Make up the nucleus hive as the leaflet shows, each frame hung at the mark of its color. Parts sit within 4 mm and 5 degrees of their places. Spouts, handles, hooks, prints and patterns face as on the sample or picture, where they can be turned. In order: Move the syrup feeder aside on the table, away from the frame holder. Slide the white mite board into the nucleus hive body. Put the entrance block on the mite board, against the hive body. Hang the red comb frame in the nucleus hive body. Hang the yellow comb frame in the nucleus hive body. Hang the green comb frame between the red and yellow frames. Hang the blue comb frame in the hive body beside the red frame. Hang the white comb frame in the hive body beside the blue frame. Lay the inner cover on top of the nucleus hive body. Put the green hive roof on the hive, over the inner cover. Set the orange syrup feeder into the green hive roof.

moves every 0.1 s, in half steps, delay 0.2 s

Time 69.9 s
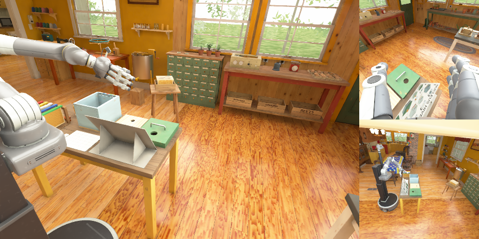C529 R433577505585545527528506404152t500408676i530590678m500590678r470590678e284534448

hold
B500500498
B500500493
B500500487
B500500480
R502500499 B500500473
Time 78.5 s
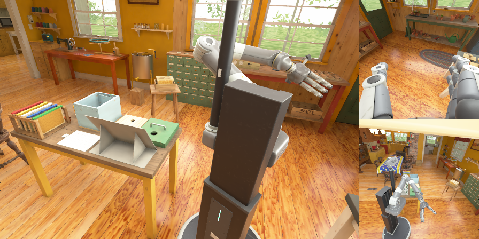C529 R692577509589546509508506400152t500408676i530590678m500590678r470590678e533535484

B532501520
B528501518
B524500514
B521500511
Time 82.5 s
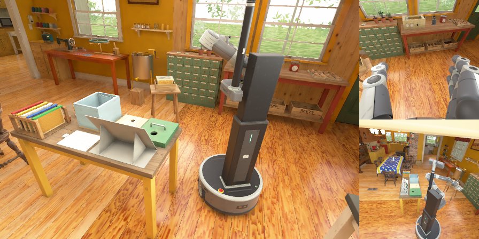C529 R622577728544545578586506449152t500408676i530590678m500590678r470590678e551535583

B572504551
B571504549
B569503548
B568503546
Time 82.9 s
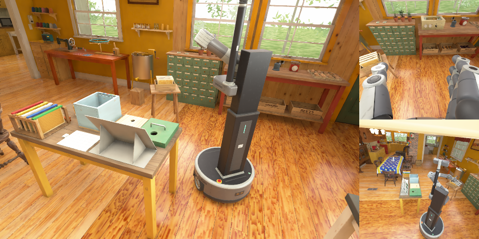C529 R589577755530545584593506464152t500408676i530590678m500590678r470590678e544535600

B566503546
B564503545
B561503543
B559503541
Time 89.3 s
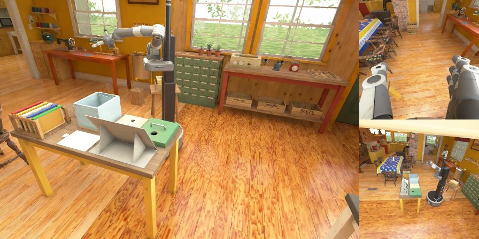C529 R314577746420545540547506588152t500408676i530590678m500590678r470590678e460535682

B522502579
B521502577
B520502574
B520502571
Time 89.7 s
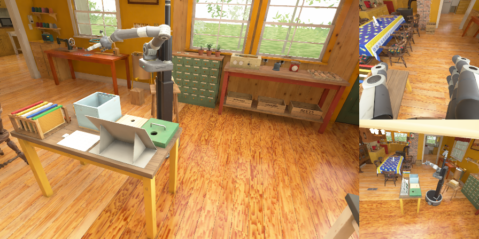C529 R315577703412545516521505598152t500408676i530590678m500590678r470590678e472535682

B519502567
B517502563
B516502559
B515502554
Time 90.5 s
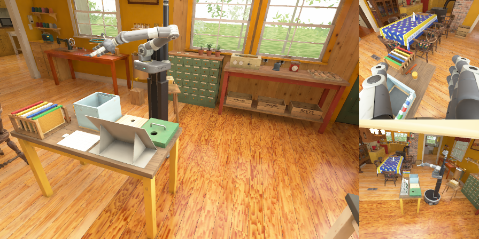C529 R335577650413545482483505598152t500408676i530590678m500590678r470590678e489535689

R498500501 B507501526
B505501520
B503501513
B501501507
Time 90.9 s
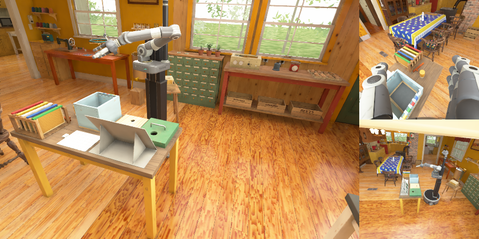C529 R342577639415545475474505596152t500408676i530590678m500590678r470590678e492535692

R498500501
hold
hold
hold
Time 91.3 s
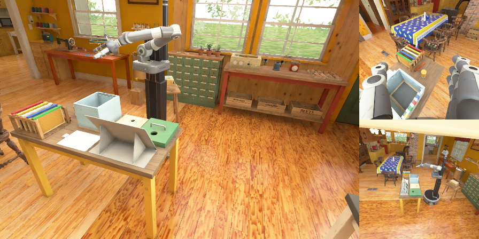C529 R343577637415545473473506596152t500408676i530590678m500590678r470590678e493535693

hold
hold
R494512501502506495500t500502500i500498500m500498500r500498500 B500500500
R487526500502514490500t500511500i500489500m500489500r500489500
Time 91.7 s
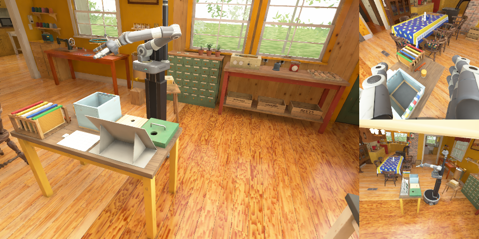C529 R344577637415545473472506596152t500408676i530590678m500590678r470590678e493534693

R477540498503522483500t500512500i500488500m500488500r500488500
R470554497504530476500t500510499i500489499m500489499r500489499
R460566500502540468500t500508499i500490499m500490499r500490499
R453572501502546463500t500507500i500489500m500489500r500489500
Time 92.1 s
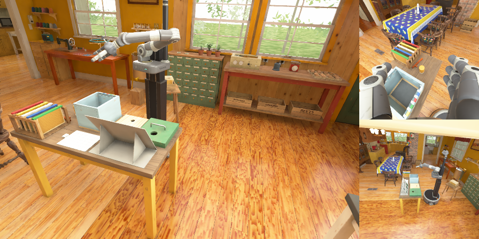C529 R340584637417554484486506599137t500418677i530579679m500579679r470579679e491541684

R453570501498548461500t500506500i500488500m500488500r500488500
R454566503493550459500t500507500i500488500m500488500r500488500
R458562505487550462500t500508499i500488500m500488500r500488500
R458560505484550463500t500508499i500488500m500488500r500488500
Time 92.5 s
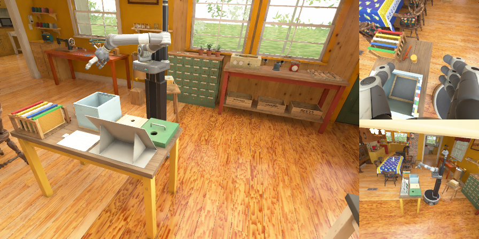C529 R331600638435575511523506597116t500426676i530565678m500566678r470566678e473547664

R458558505481548462500t500509499i500488500m500488500r500488500
R458554505478548464500t500509500i500495500m500495500r500495500
R459554507473548469500t500510500i500496500m500496500r500496500
R461556506470548472500t500511500i500498500m500498500r500498500
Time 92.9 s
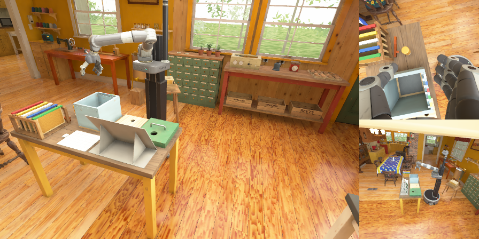C529 R322614639465591520560505580093t500435676i530551678m500551678r470551678e445541653

R463558507469550473500t500501500i500499500m500499500r500499500
R462560508466550477500t500505500i500495500m500495500r500495500
R462564508463550480500i500499500m500499500r500499500
R463568507463550485500t500505500
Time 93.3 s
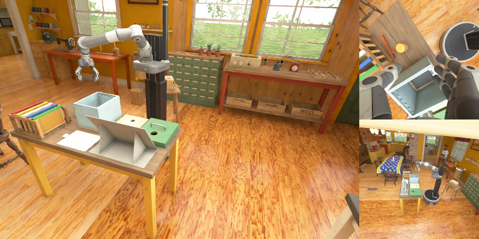C529 R314627641490599508587504550083t500443676i530549678m500549678r470549678e419536652

R463572507461548488500t500502500i500501500m500501500r500501500
R465578506458548492500t500510500i500496500m500496500r500496500e434510511
R465584506458550496500t500503500i500501500m500501500r500501500
R464590504460550500500i500501500m500501500r500501500
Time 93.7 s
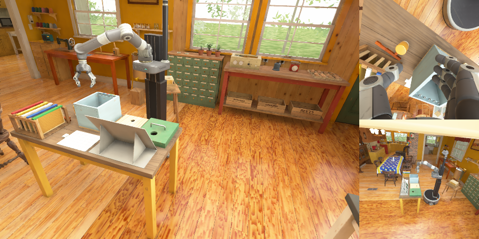C529 R306643641500598481599503513078t500447676i530548678m500548678r470548678e399536655

R463596503460550504500
R466600504462550508500e451544500
R471596501465548511500t500499500e462554492
R476588501470542513500e470558488
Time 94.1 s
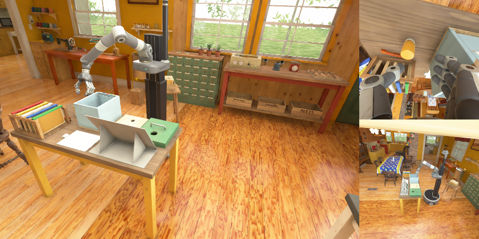C529 R298663641487588454597501474074t500450676i530548678m500548678r470548678e385541658

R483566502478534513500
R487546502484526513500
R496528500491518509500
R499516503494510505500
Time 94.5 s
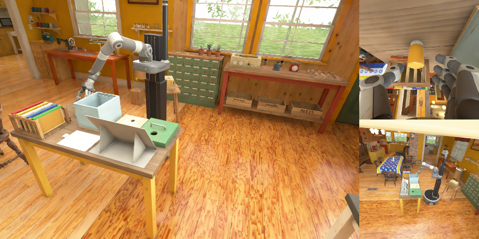C529 R292679640465575444585499447075t500450676i530548678m500548678r470548678e378552656

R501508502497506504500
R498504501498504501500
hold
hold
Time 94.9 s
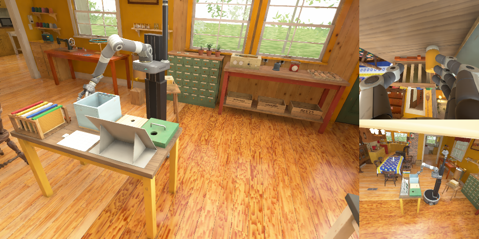C529 R291682640458571443580500441075t500450676i530548678m500548678r470548678e378556655

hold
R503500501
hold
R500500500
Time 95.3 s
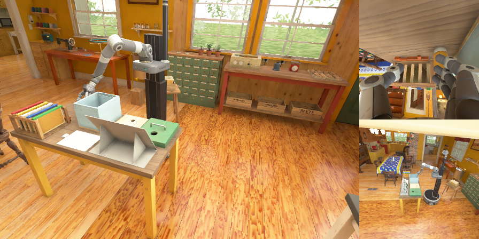C529 R291682640458571443580500440075t500450676i530548678m500548678r470548678e377556655

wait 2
R489502510503506501500
R479502521505514502500
R467504537508524498500
R457506548513536496500
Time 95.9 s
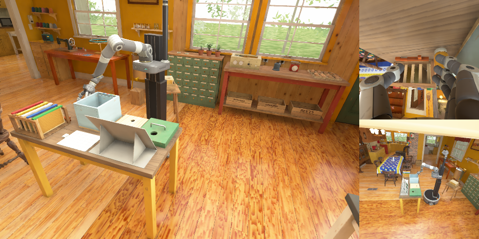C529 R290682641457571445579500439075t500450676i530548678m500548678r470548678e378556655

R458512555514546493500
R467518555513554489500
R479524548507558483500
R491528540503558479500
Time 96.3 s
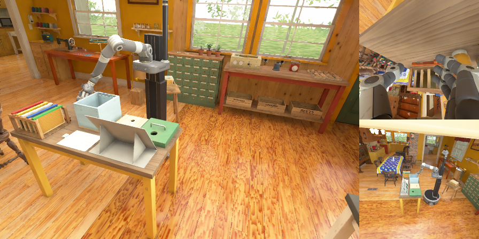C529 R282684652448577463561504421075t500450676i530548678m500548678r470548678e379556654

R502526530499552476500
R510522520497544477500e433456563
R513518513496538478500e423458579
R513514507493532477500e412460597
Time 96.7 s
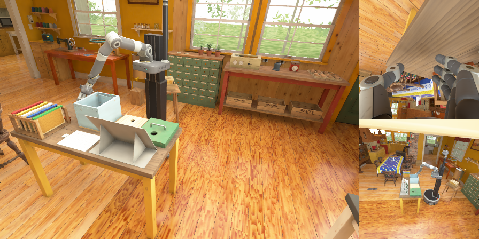C529 R280690661450585487524499403075t500450676i530548678m500548678r470548678e371551661

R510510502492526479500e409468608
R512510501489528479500e409478617
R513506498488528477500e419492614
R520508495487528473500e431504604
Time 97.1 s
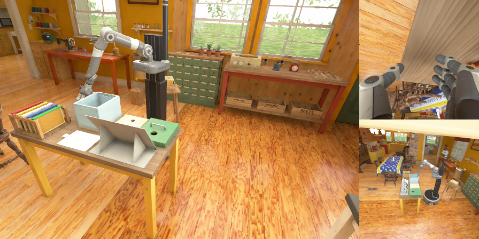C529 R283694663461592494498493400075t500450676i530548678m500548678r470548678e355543678

R519506488483530470500e439514597
R522506482480534465500e439526606
R523500475476538461500e442538607
R521494467473538460500e451544603
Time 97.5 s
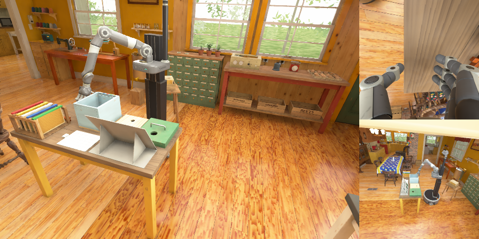C529 R286695662477597492473486405075t500450676i530548678m500548678r470548678e341543700

R522488460473538460500
R518482451470538459500
R514476444470538459500
R509470437471538461500
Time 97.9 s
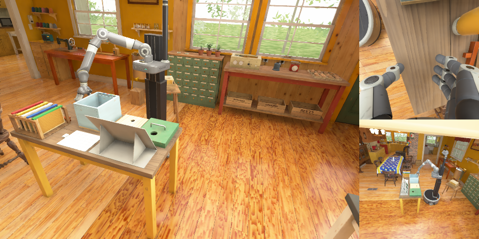C529 R292694654501597477442482421075t500450676i530548678m500548678r470548678e331551720

R507466429470538463500
R504468424472540467500
R501472426473538469500
R502482436477532476500
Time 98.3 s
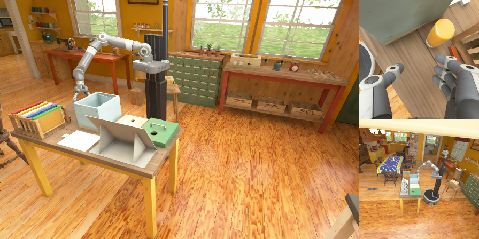C529 R294687642517589457420487442075t500450676i530548678m500548678r470548678e327562732

R503494452483524484500
R504504467488516490500
R503508479492512493500
R503508487
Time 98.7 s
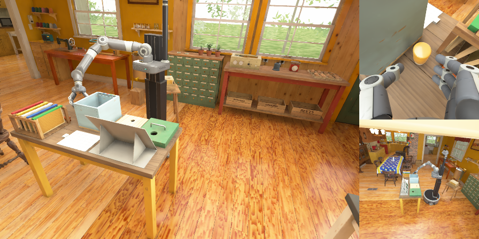C529 R294681626519574436405497468075t500450676i530548678m500548678r470548678e325570735

R502504495497504499500
hold
R502502499499500498500
hold
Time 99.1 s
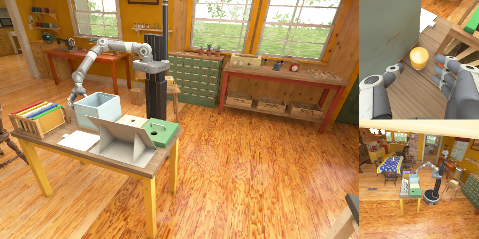C529 R294682622518571432404499474075t500450676i530548678m500548678r470548678e325573735

hold
hold
hold
R503510492
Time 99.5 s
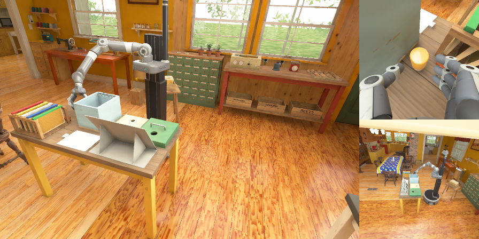C529 R294682622519571432404500474075t500450676i530548678m500548678r470548678e325574735

R505520484
R509530473
R511534468
R510532470
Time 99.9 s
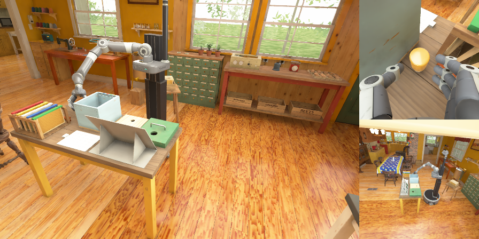C529 R295685620519571432404500474075t500450676i530548678m500548678r470548678e324576734

R506526477t500504500i500496500m500496500r500496500
R504516485t500512500i500488500m500488500r500488500
R504510489t500512500i500488500m500488500r500488500
R503506492t500512500i500488500m500488500r500488500
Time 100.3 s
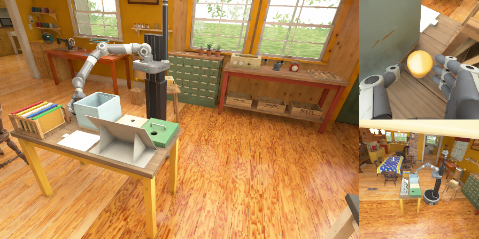C529 R296692614519571432404500473072t500451676i530547678m500547678r470547678e325582728

R502504495t500503500i500499500m500499500r500499500
R501502497t500502500i500501500m500499500r500501500
Rt500507498i500499499m500496499r500499499
Rt500512497i500495499m500493499r500495499
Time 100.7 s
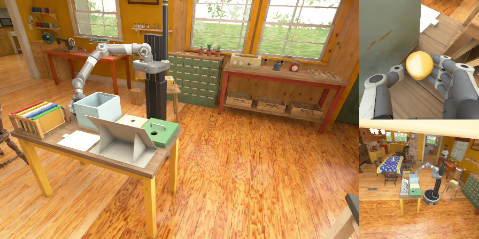C529 R297693612519571432404500474055t500460676i530536678m500538678r470536678e325583726

hold
Rt500513497i500494499m500489498r500494499
Ri500494499m500488497r500495499
Ri500493499m500487498
R499492503500506500500i500494499
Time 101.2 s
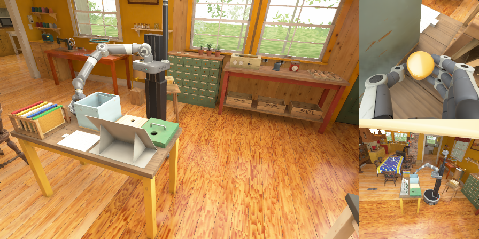C529 R297693612519571432404500474052t500463675i530534677m500539678r470532677e325584726

R499482507500512500500t500513497
R502468517500518500500
R503458528500526500500
R502450539500530500500
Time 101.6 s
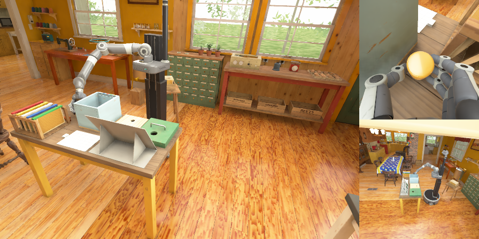C529 R297691613514571431402500480052t500463675i530533678m500538679r470530677e325581728

R504450547500534500500
R504456552500536500500
R505464551500534500500
R504472549500534500500
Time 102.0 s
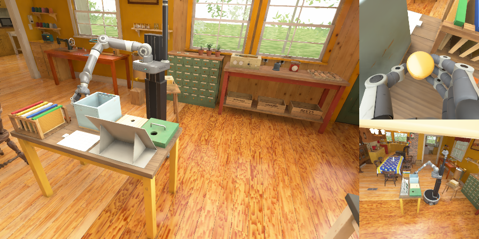C529 R297680622496571430400499505052t500463675i530533678m500538679r470530677e325567738

R504480549500534500500
R505488551498534501500
R507494550498536501500
R508502547500536500500
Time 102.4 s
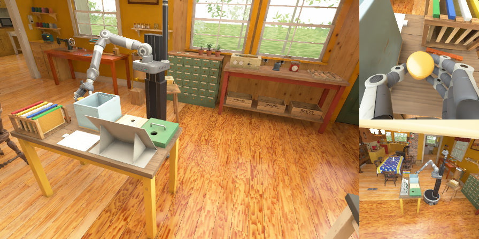C529 R297675634478571433405499531052t500463675i530533678m500538679r470530677e328557747

R511510544500534500500e502504513
R512520541500534500500e497516508
R513528540500536500500e493534508
R515534535500536500500
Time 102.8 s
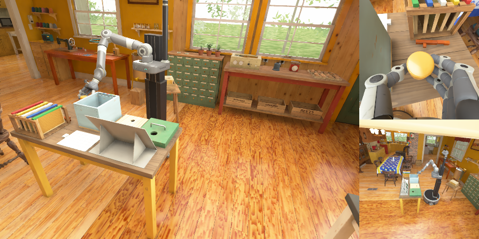C529 R299677644460570441417500556052t500463675i530533678m500538679r470530677e329556753

R515538530500534500500
R513536521500528500500
R511532513500522500500
R507528505501514502500
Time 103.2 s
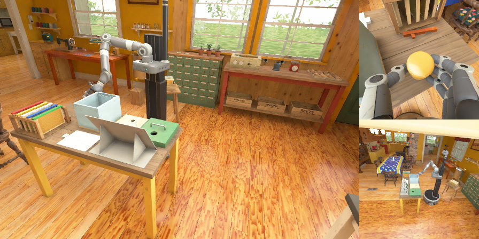C529 R302684652447571454435500576052t500463675i530533678m500538679r470530677e327565755

R503526501501508502500
R500522500
R500516500
R500510500
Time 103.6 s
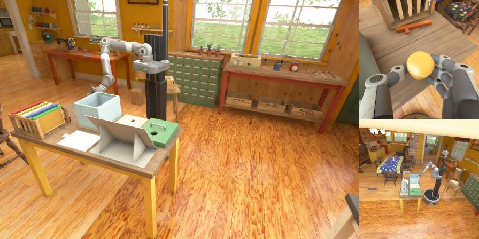C529 R303691654442570459442500582052t500463675i530533678m500538679r470530677e326574752

R503506501
hold
R500500500
hold
